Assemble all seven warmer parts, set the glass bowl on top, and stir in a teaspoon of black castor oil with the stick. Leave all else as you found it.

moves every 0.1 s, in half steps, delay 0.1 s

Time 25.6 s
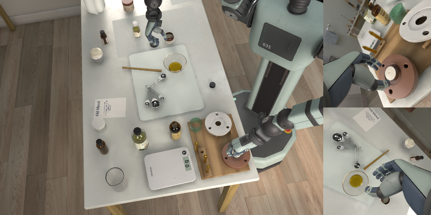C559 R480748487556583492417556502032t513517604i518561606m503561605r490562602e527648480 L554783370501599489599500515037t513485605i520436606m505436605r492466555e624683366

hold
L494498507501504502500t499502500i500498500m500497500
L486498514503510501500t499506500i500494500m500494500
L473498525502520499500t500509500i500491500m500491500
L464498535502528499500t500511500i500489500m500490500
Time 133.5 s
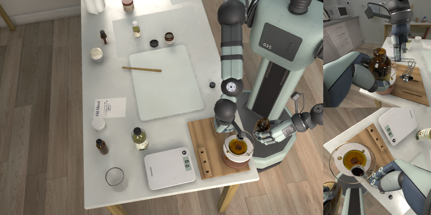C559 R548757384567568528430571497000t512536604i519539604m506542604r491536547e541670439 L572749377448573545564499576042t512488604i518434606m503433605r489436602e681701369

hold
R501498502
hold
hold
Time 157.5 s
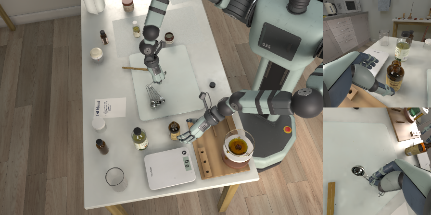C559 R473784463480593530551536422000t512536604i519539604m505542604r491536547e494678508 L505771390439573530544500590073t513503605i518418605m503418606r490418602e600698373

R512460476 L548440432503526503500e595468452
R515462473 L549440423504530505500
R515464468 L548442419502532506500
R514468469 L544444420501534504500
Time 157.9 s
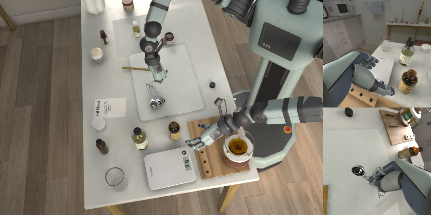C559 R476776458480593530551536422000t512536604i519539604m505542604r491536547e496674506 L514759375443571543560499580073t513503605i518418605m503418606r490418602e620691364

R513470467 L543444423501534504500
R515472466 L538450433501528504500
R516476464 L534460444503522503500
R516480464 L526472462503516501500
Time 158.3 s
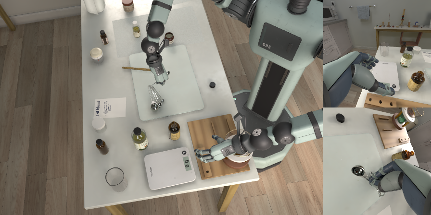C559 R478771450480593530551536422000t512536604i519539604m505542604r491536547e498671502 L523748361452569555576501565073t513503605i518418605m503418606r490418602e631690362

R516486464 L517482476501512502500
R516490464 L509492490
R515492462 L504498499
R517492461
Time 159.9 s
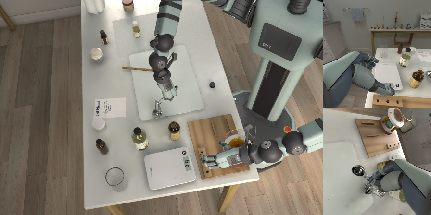C559 R486766428480593530551536422000t512536604i519539604m505542604r491536547e499669486 L526745356456568558580501560073t513503605i518418605m503418606r490418602e632690361

R501500502 L501500502
hold
hold
hold
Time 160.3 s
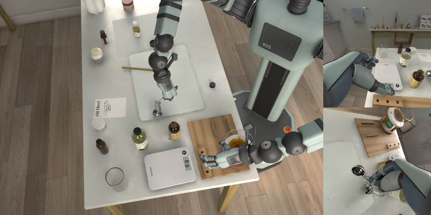C559 R486767428480593530551536422000t512536604i519539604m505542604r491536547e499669486 L525745356456568558580501560073t513503605i518418605m503418606r490418602e632690361

hold
hold
hold
hold
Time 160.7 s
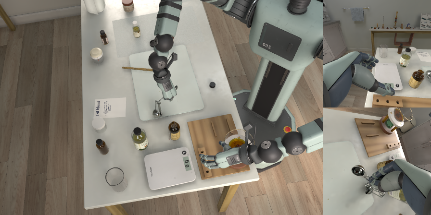C559 R486767428480593530551536422000t512536604i519539604m505542604r491536547e499669486 L525745356456568558580501560073t513503605i518418605m503418606r490418602e632690361

hold
hold
hold
hold
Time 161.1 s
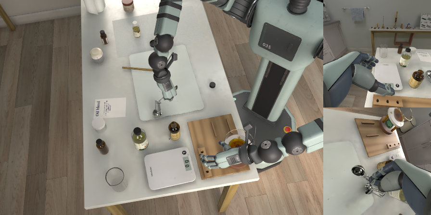C559 R486767428480593530551536422000t512536604i519539604m505542604r491536547e499669486 L525745356456568558580501560073t513503605i518418605m503418606r490418602e632690361

hold
R503496501500502500500
R503492501500506500500
R504484499500512500500
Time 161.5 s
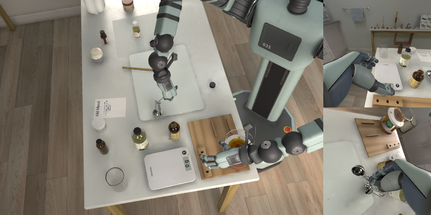C559 R486766428480593530550536421000t512536604i519539604m505542604r491536547e500669486 L525745356456568558580501560073t513503605i518418605m503418606r490418602e632690361

R505478496500520500500
R507480495500526500500
R509484496500532500500
R508490499500536500500
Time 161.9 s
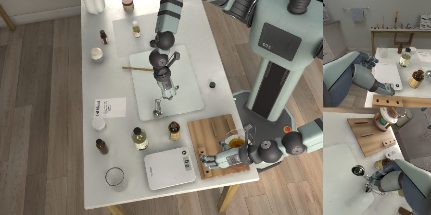C559 R487763428485593533538536415000t512536604i519539604m505542604r491536547e500668488 L525745356456568558580501560073t513503605i518418605m503418606r490418602e632690361

R506494500500536500500
R506498500500536500500e493508505
R506498498498536501500
R504500500498536501500
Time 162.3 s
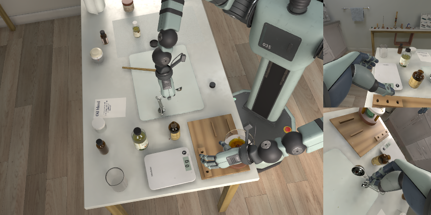C559 R488762427494593536514536408000t512536604i519539604m505542604r491536547e500668490 L525745356456568558580501560073t513503605i518418605m503418606r490418602e632690361

R504498500500536500500
R502498499500538500500
R502498499500538500500
R502498499500536500500
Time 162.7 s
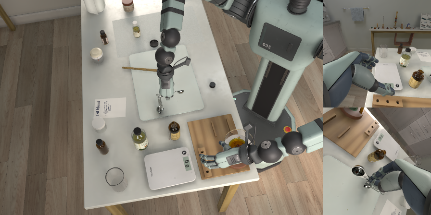C559 R489762427504593536489536407000t512536604i519539604m505542604r491536547e500668490 L525745356456568558580501560073t513503605i518418605m503418606r490418602e632690361

R500498500500536500500
R500498500500536500500
R498500501500538500500
R498498501500536500500
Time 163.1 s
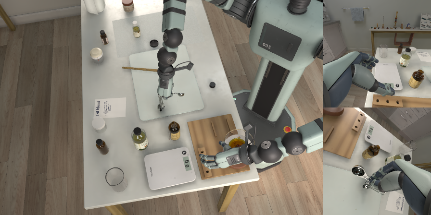C559 R489762427513593534465536414000t512536604i519539604m505542604r491536547e500668489 L525745356456568558580501560073t513503605i518418605m503418606r490418602e632690361

R496498501500534500500
R497498503500528500500
R499498503500522500500
R501498502501516502500
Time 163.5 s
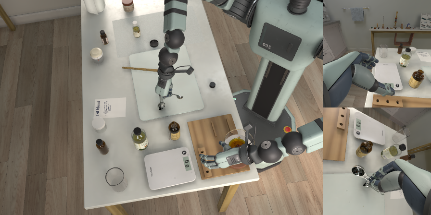C559 R488762427521593530446536424000t512536604i519539604m505542604r491536547e500668488 L525745356456568558580501560073t513503605i518418605m503418606r490418602e632690361

R500498500501510502500
hold
R501498502
hold
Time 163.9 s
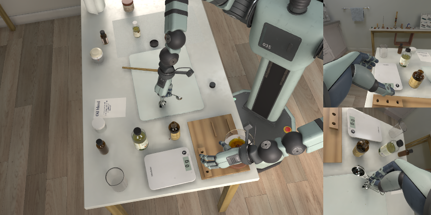C559 R488762426522593529441536428000t512536604i519539604m505542604r491536547e501667488 L525745356456568558580501560073t513503605i518418605m503418606r490418602e632690361

hold
hold
hold
hold
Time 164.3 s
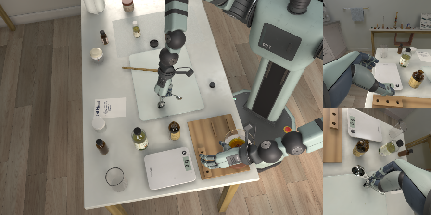C559 R488762427522593529441536428000t512536604i519539604m505542604r491536547e501667488 L525745356456568558580501560073t513503605i518418605m503418606r490418602e632690361

hold
hold
hold
hold
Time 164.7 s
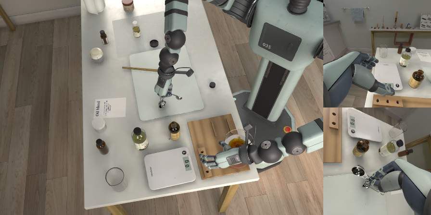C559 R488762426522593529441536427000t512536604i519539604m505542604r491536547e501667488 L525745356456568558580501560073t513503605i518418605m503418606r490418602e632690361

hold
R502502506
R499506509
R498512516
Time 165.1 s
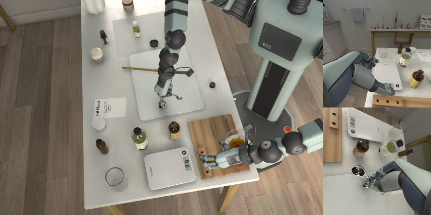C559 R488763427522593529441536428000t512536604i519539604m505542604r491536547e500668488 L525745356456568558580501560073t513503605i518418605m503418606r490418602e632690361

R496518523
R495522530
R492524533500498500500
R489526537498492501500
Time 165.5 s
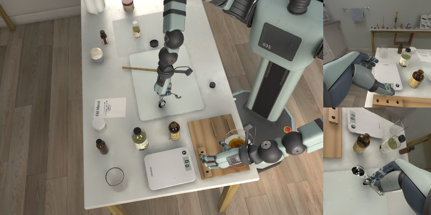C559 R487767432522593529441536427000t512536604i519539604m505542604r491536547e498670492 L525745356456568558580501560073t513503605i518418605m503418606r490418602e632690361

R484528541500490500500e481526533
R481528544500488500500e482528535
R479530545500484500500
R481530546500478500500
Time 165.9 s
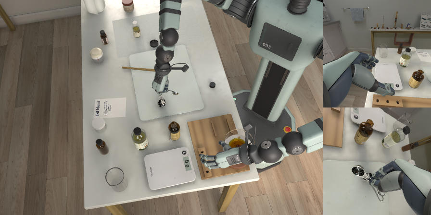C559 R483773440520593530448536423000t512536604i519539604m505542604r491536547e495675500 L525745356456568558580501560073t513503605i518418605m503418606r490418602e632690361

R483530545500472500500
R488528541500468500500
R491526538500464500500
R493522533500462500500
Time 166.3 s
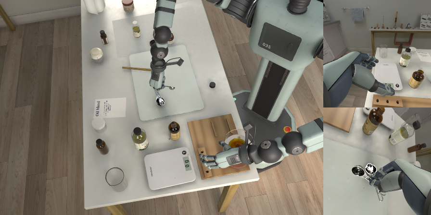C559 R479779449513593534465536414000t512536604i519539604m505542604r491536547e493679507 L525745356456568558580501560073t513503605i518418605m503418606r490418602e632690361

R495520530501462502500
R495520530501462502500
R495520530498460501500
R495524530500462500500
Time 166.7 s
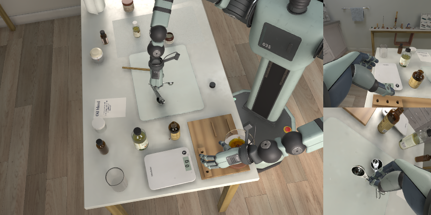C559 R477784456503593536490536407000t512536604i519539604m505542604r491536547e493682510 L525745356456568558580501560073t513503605i518418605m503418606r490418602e632690361

R492526529500464500500
R492528524500468500500
R494528522500474500500
R496526517501482502500
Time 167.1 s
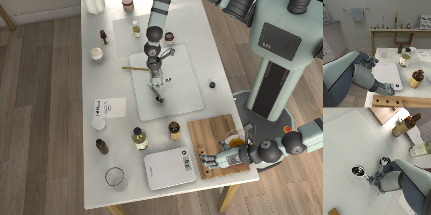C559 R475790461495593535513536408000t512536604i519539604m505542604r491536547e491685510 L525745356456568558580501560073t513503605i518418605m503418606r490418602e632690361

R499520509501490502500
R501516504500496500500
R503510501
hold
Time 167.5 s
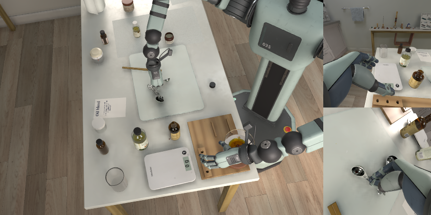C559 R474795463492593535519536409000t512536604i519539604m505542604r491536547e490687509 L525745356456568558580501560073t513503605i518418605m503418606r490418602e632690361

hold
hold
hold
hold
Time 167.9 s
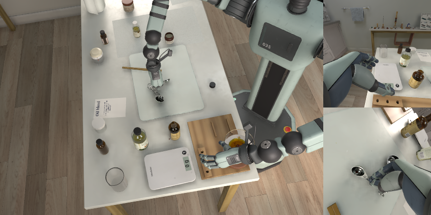C559 R474795463492593535519536409000t512535604i519539604m505542604r491536547e490687509 L525745356456568558580501560073t513503605i518418605m503418606r490418602e632690361

hold
hold
hold
hold
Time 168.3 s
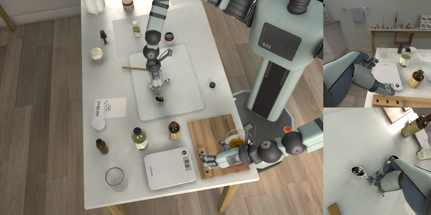C559 R474795463492593535519536409000t512535604i519539604m505542604r491536547e490687509 L525745356456568558580501560073t513503605i518418605m503418606r490418602e632690361

hold
Rt502511496i498491496m500494497
Rt500499500i500499500m500499500
Ri499501500m500501500
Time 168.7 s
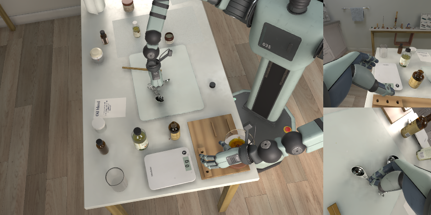C559 R474795463492593535519536409000t513535604i522539605m506542604r491536547e490687509 L525745356456568558580501560073t513503605i518418605m503418606r490418602e632690361

Ri498501500
Rt500500499i499501500m500501500
Ri500505501m500502500
Rt501497499i500506499m500506500
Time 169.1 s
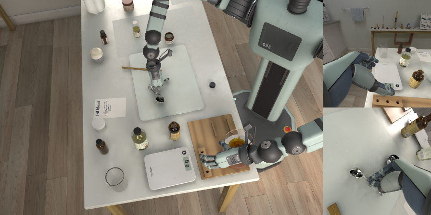C559 R474795463492593535519536409000t512532604i519540605m505543604r491536547e490687509 L525745356456568558580501560073t513503605i518418605m503418606r490418602e632690361

Rt501492500i501517499m500511500r500499504
Rt501487501i500517499m500513501
Rt500487501i500515500m500513501r500499504
Rt500491501i500510501m500509501r500499504
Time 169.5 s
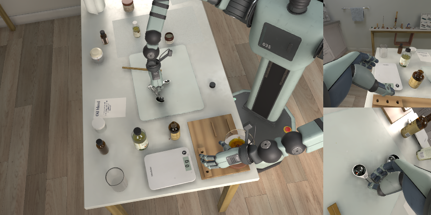C559 R474795463492593535519536409020t513523604i520556604m505555604r491535550e490687509 L525745356456568558580501560073t513503605i518418605m503418606r490418602e632690361

Ri500505501r500499504
Rt500498500r500499503
Rm500501500r500499502
hold
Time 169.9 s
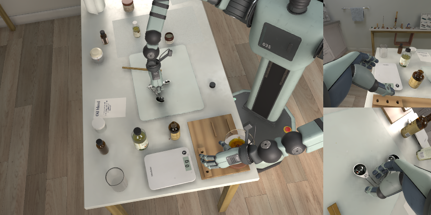C559 R474795463492593535519536409033t512516605i520562605m505562605r492534555e490687509 L525745356456568558580501560073t513503605i518418605m503418606r490418602e632690361

hold
R501498497496500500500e498510507 L508498499
R503496492490500497500i501501500 L515500494500504500500
R504486488483500496500 L529502486500508500500
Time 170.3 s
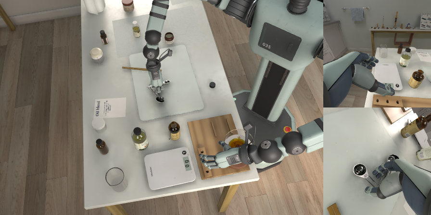C559 R474795462493594533519534408034t512516604i520562605m505562605r492534555e490688511 L526745356456568559580501560073t513503605i518418605m503418606r490418602e633690361

R505470485476500494500 L547504477500512500500
R504456488473500496500 L566504466500516500500
R502444495471500496500i499500500 L583506459500522500500
R485448510474504495500 L593508453500526500500
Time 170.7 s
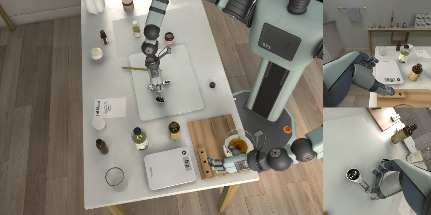C559 R475789459496598517520517404034t512516604i520563605m505562605r492534555e494689523 L536746351462568563586500552073t513503605i518418605m503418606r490418602e640692360

R459466533483510496500 L597510451500526500500
R435482553490516497500e511490517 L594510450500526500500
R420494566494520500500e507474495 L592510451500526500500
R416496570496522501500e500480485 L586510456500524500500
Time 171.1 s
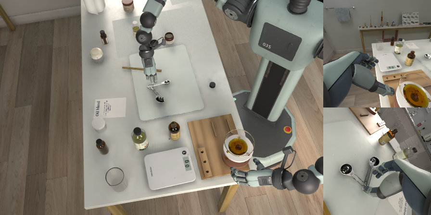C559 R465782466499600505512505401034t512516604i520563605m505562605r492534555e497688529 L556748340474568569594501535073t513503605i518418605m503418606r490418602e646695359

R416498571496522500500e494496485 L575508462499520498500
R414498570496522500500e490508485 L558504473499516498500
R416500571496520501500e486524492 L537500484500510500500
R423500567498518501500 L519502493500506500500
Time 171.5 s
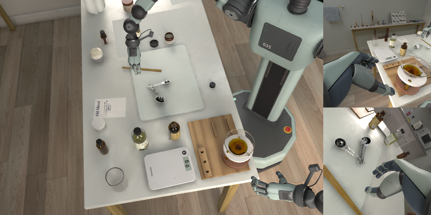C559 R447782481500600502496502400034t512516604i520563605m505562605r492534555e495689527 L570750333484568571597500522073t513503605i518418605m503418606r490418602e647699359

R434498556498516501500 L508498499
R451498540498514501500
R470498527498510501500
R484496515
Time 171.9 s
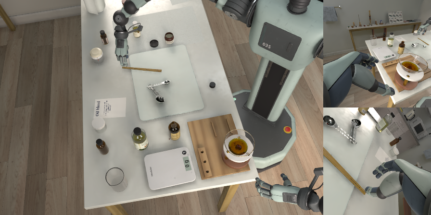C559 R434783491500600501486501401034t512516604i520563605m505562605r492534555e494696528 L572750333485568571598500521073t513503605i518418605m503418606r490418602e647699359

R496496506
R503498501
hold
L503500501
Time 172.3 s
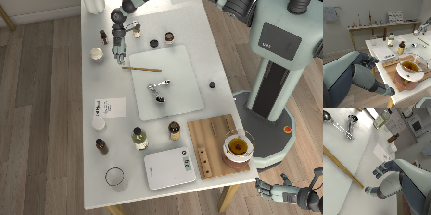C559 R432782492500600501485501401034t512516604i520563605m505562605r492534555e493696528 L572750332485568572598500521073t513503605i518418605m503418606r490418602e647699359

hold
hold
R504496499
hold
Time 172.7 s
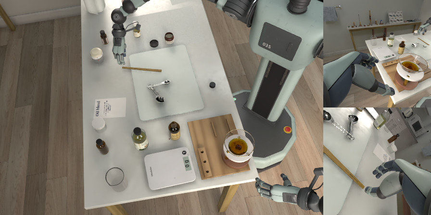C559 R432782492500600501485501401034t512516604i520563605m505562605r492534555e494696528 L572750332485568571598500521073t513503605i518418605m503418606r490418602e647699359

R504496499
hold
hold
R504504500t500502500i500498500m500499500
